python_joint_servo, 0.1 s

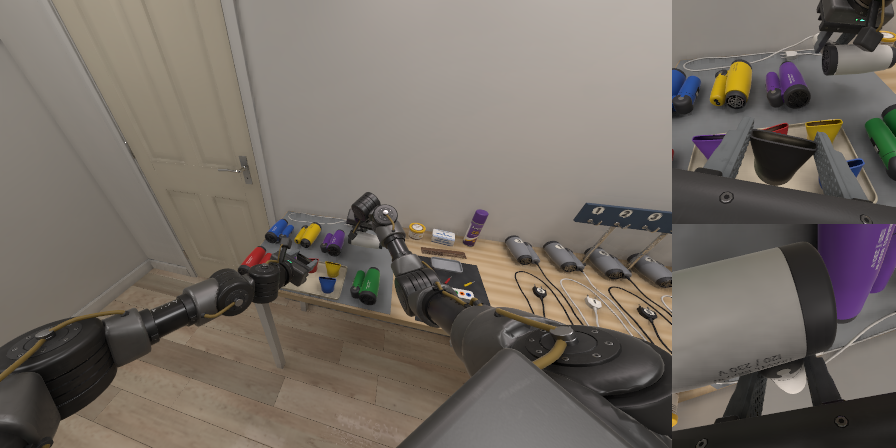R joints 43 22 5 68 -28 -81 60, 716 -503 88, 47 -27 -84, 68 71 15, 34. L joints 74 -3 -100 73 -9 -26 -106, 630 -224 130, 55 -72 -43, -84 -50 -22, 58. Torso joints 733. Camera 126 -45 643, 70 -41 -58, -50 -86 0
right.servo_j([0.744, 0.382, 0.095, 1.194, -0.492, -1.412, 1.039])
right.gripper.move(0.034)
left.servo_j([1.297, -0.048, -1.752, 1.274, -0.149, -0.450, -1.852])
left.gripper.move(0.058)
torso.move(0.733)

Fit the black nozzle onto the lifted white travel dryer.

right.servo_j([0.775, 0.370, 0.034, 1.237, -0.438, -1.485, 1.093])
right.gripper.move(0.000)
left.servo_j([1.342, -0.059, -1.817, 1.319, -0.100, -0.499, -1.962])
left.gripper.move(0.049)
